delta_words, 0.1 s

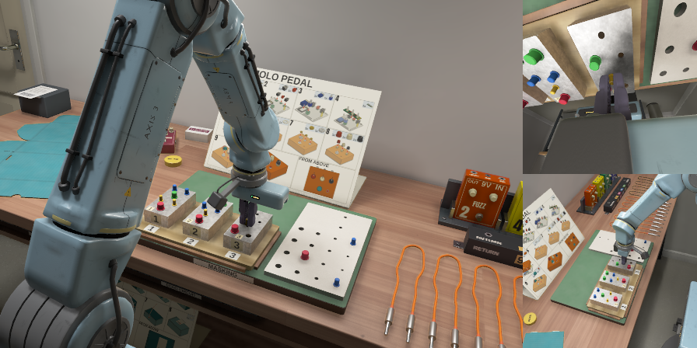R 2 498 736, 0 100 1, 92 1 -40, 5. Base. Camera 1441, 3 47 88, 100 -6 0

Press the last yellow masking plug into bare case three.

R right 1 down 10 away 1 close 5
